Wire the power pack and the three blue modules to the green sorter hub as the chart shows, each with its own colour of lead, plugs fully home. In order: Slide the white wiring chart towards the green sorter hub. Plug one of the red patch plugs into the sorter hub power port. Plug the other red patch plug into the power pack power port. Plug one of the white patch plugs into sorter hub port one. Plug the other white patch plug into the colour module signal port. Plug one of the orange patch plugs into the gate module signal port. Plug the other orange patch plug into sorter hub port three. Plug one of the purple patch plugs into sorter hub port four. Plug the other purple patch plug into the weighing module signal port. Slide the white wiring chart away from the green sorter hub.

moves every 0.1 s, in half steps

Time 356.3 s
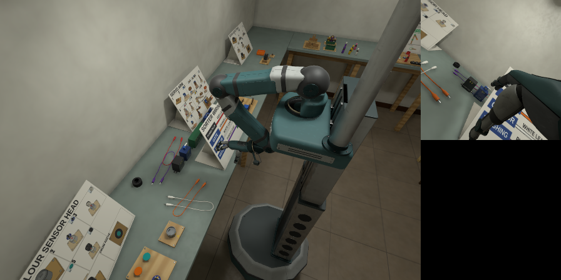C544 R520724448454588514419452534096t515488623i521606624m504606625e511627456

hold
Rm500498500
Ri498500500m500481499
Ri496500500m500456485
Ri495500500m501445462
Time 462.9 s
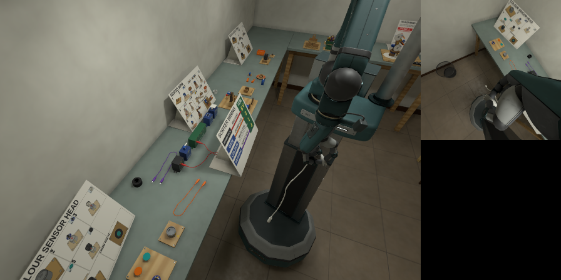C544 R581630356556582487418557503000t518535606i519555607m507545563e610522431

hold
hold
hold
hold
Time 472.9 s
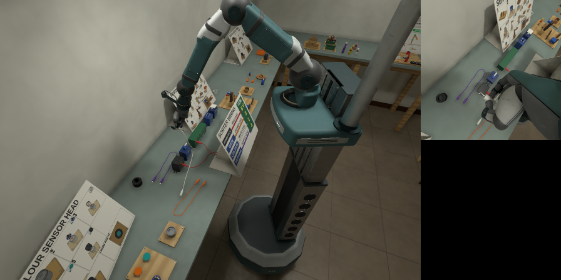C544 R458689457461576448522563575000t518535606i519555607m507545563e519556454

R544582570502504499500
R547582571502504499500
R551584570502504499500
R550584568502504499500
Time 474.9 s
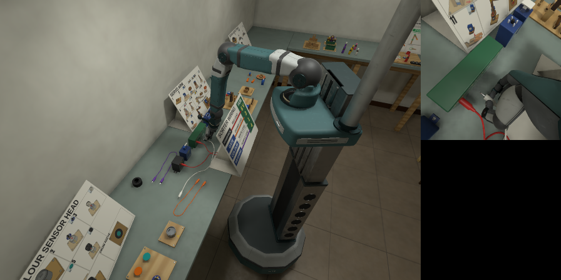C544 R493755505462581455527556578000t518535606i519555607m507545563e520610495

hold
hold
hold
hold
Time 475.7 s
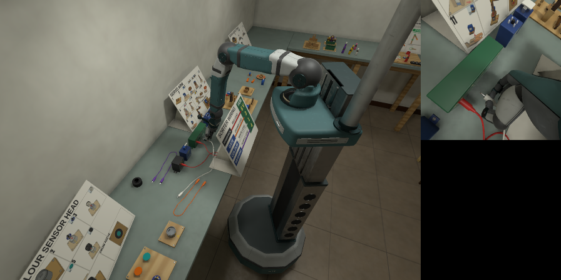C544 R492755505462581455527556578000t518535606i519555607m507545563e520610495

R482502510500498500500
R480502511
R484500508500498500500
R487500506
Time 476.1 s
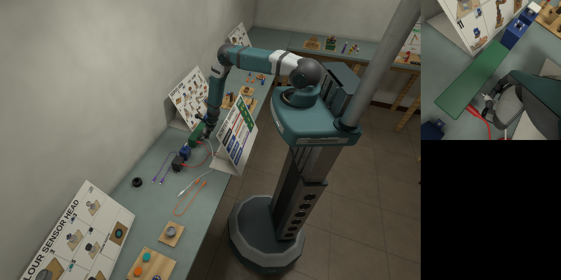C544 R488755507463581455526556579000t518535606i519555607m507545563e520611494

R491500505
R491500505
hold
R496498501500500500500
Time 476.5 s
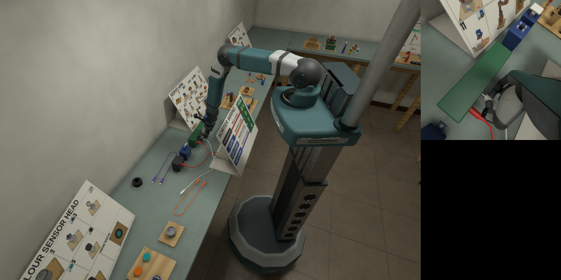C544 R487755508463581454526556579000t518535606i519555607m507545563e520612494

hold
hold
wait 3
R492498503
R487498504500498500500
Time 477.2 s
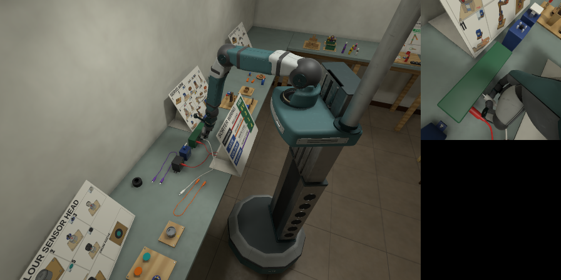C544 R487755508463581454526556579000t518535606i519555607m507545563e520611494

R482498508
R482498508501496502500
R480498509
R477498508
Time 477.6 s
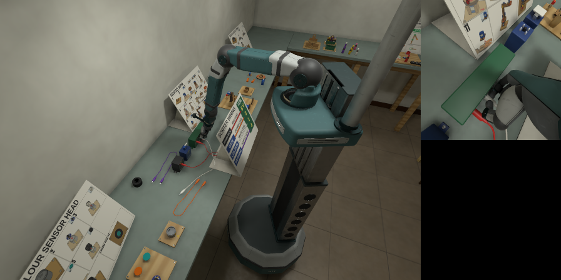C544 R485755508464581454525556579000t517535606i519555607m507545563e519612494

hold
hold
R491498505t503521486i504481486
R497498503500500500500
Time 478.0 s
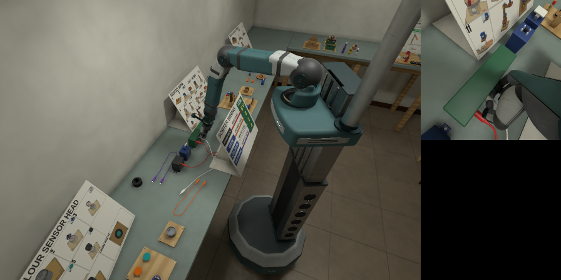C544 R484755509463581454525556579000t517536605i519555607m507545563e519612494

R499498503500500500500
hold
R496500501
R496500501
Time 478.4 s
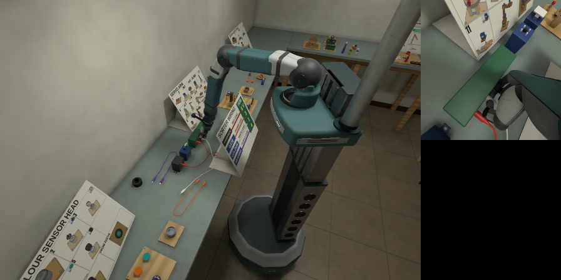C544 R484755509463581454525556579000t517536605i519556608m507545563e519612494

hold
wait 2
R500500500
R502500499
Rt503520488
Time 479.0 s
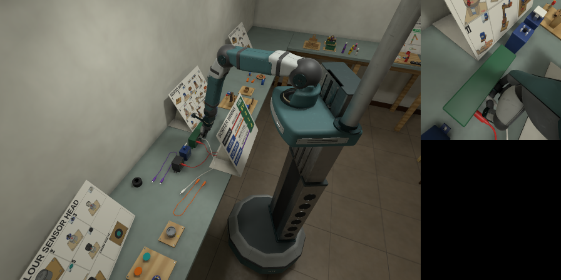C544 R485755509463581454525556579000t517536605i519556608m507545563e519612494

R502500499
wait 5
R504500499
hold
Ri504480484
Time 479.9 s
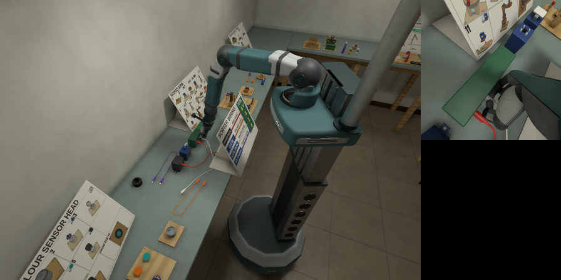C544 R485755509464581454525556579000t517536606i519556608m507545563e519612494

hold
Rt502515491i503484489
Rt501505498i501494497
Rt500499500i500501500
R501500497t500497500i500503500
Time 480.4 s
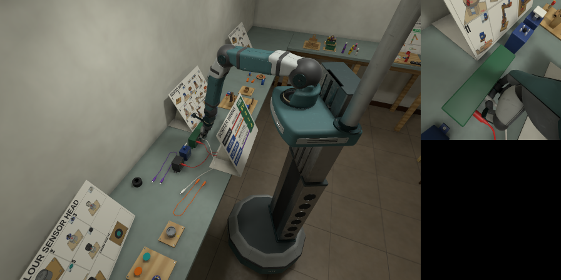C544 R485755509464581454525556579002t518534606i519557608m507545563e519612494

Rt500496500i500505500
Rt499491500i498510499m500499505
Rt499493500m500499506
Rt500498500i499504500m500500506
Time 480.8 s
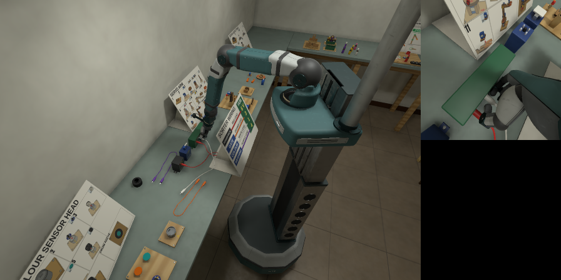C544 R485755509464581454525556579014t517526606i517566607m507544568e519612494

R501498502m499500506
R506490504500502500500m499499505
R513480508500504500500
R521468506500504500500m500500502
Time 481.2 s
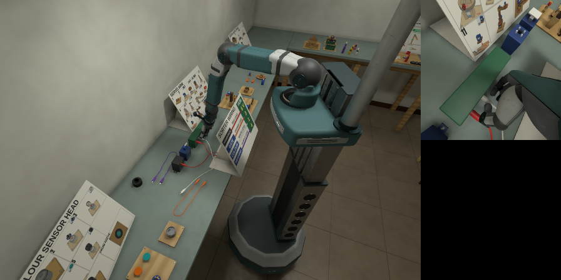C544 R487752510463581455526556579012t518528606i518566608m506543573e520610495

R525460500500504500500
R523464494
R517474494
R509488495
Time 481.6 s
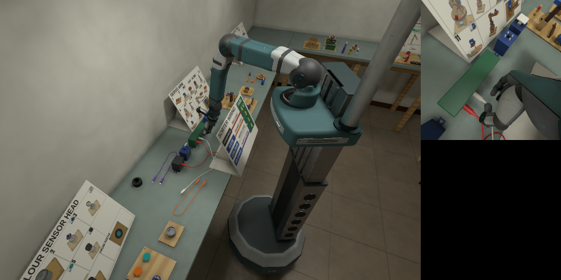C544 R491745509462581455527556578012t518528606i518566608m506544574e521602496

hold
hold
R500500500
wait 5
R498500501
hold
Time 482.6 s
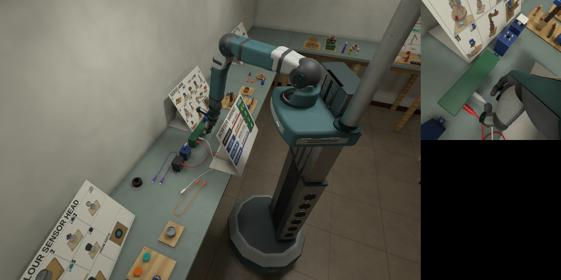C544 R491745509462581455527556578012t518528606i518566608m506544574e521601496

hold
hold
R497490478499492498500t499494501i499505500
R493478454499482498500
R485468425501468496500t499496500
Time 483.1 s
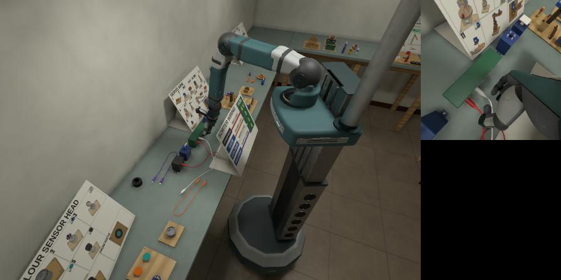C544 R491743504466581453523556580018t517524607i517570608m506544574e520599494

R477464400501456496500
R468468386504444499500i500501500
R462476380507438502500
R458486379510434505500
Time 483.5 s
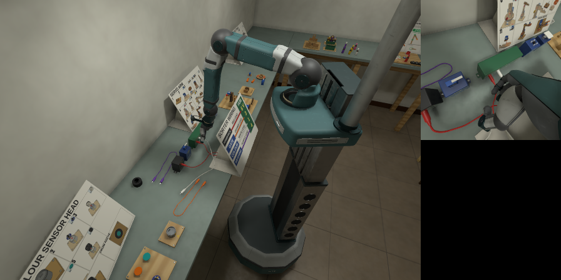C544 R486737482486583446492553584020t517523606i517571608m506544574e512591479

R453492379511432509500
R451496379512430511500
R453500379512430511500
R454508381513432515500
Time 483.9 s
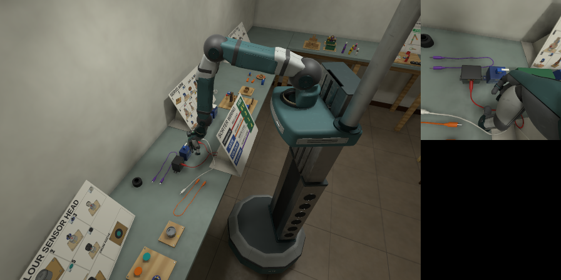C544 R477736458507588452447544573020t517523606i517572608m506544574e505591460

R454518382515432518500
R457532390515434520500
R462546399516436522500
R468556411516442524500
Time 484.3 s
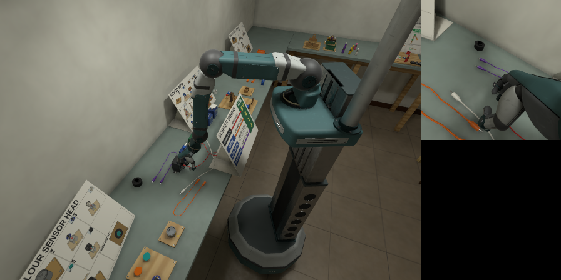C544 R469742436514594469414527542020t517523606i517572608m506544574e502599443

R475558426515450525500
R482548447511464521500
R489534466507476515500
R494518483
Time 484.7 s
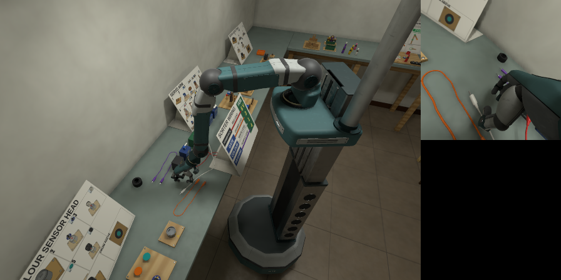C544 R464752425508598481402512518020t517523606i517572608m506544574e502611435

R497506492501496504500
hold
hold
hold
hold
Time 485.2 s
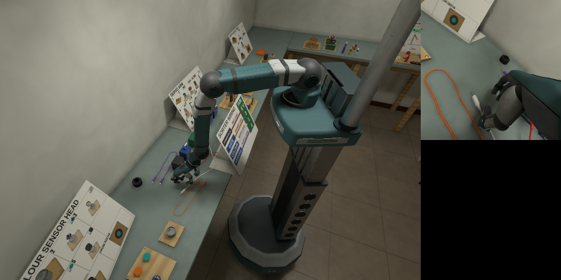C544 R464753424507598482402510516020t517523606i517572608m506544574e502612434

hold
R498514488500498500500
R496528476500496500500
R497536473500494500500
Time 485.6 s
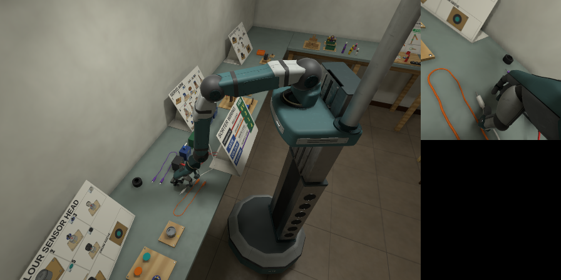C544 R463757421508598482401510514020t517523606i517572608m506544574e503615433

R498538475500494500500
R499534485
R499528496
R500516500
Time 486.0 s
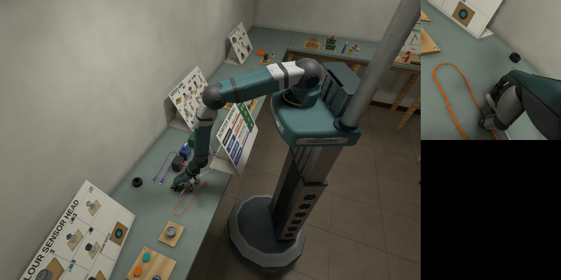C544 R463764419508598482401510512020t517523606i517571607m506544574e504623431

hold
hold
Rt501505500i500496501
hold
Ri501495500
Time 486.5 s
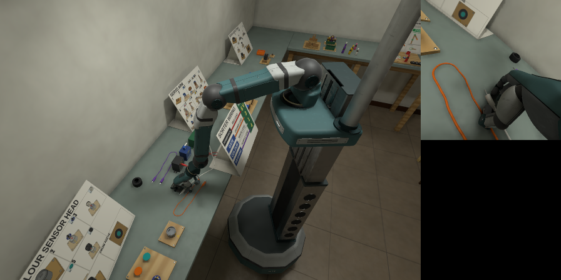C544 R463764419508598482401510512015t517526606i517569607m506544574e504623431

Ri500495500
Rt500501500i500495500
Rt499497500i500496501
Ri500496501
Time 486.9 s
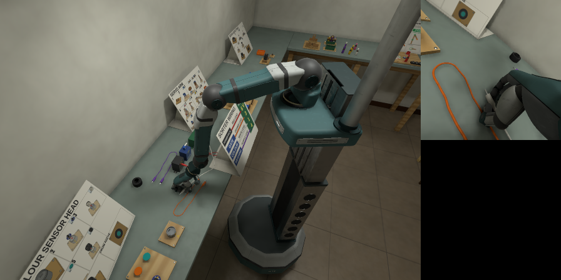C544 R463764419508598482401510512011t517527606i518563607m506544574e504623431

Rt500497500i501496501
Ri500495500
Ri500495500
Ri500495500
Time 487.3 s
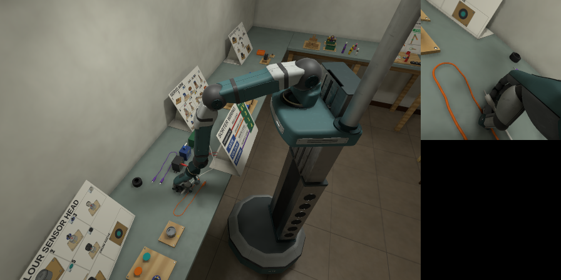C544 R463764419508598482401510512011t517525606i518558607m506544574e504623431

Ri501496500
Ri501495500
hold
Rt500503499i500499499
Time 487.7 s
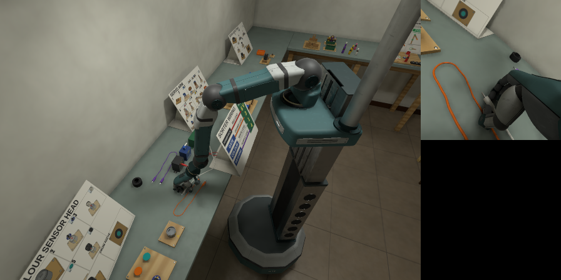C544 R463764419508598482401510512009t517525606i519553608m506544574e504623431

Rt501511497i501493496m500500497
Rt501512496i501492494
Ri502493496m500500497
Rt501509496i501489494m500500497
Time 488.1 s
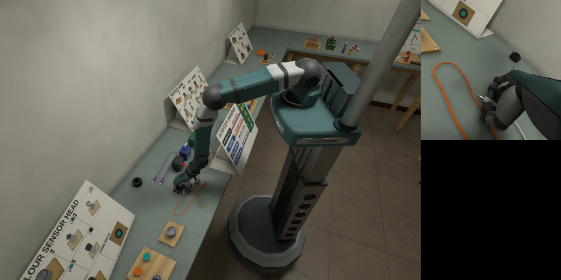C544 R463764419508598482401510512001t517532606i525552607m506544571e504623431

Rt502510495i497487492m500500497
Rt503511494i498485490m500500497
Rt503512492i503482487m500500497
Rt502514491i504480485m500500497
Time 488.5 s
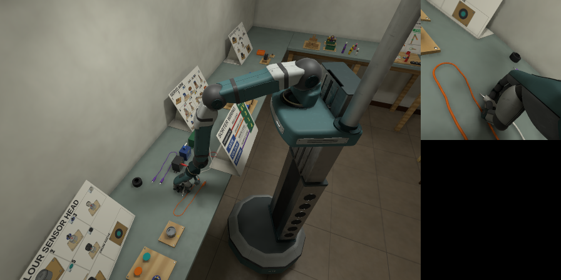C544 R463764419508598482401510512000t518534606i519553608m506544567e504623431

Rt502516490i505479484m500500497
R501488502t502517489i506478482m500500497
R501466504499502498500i505478482m500501498
R506446523498508494500m500501498
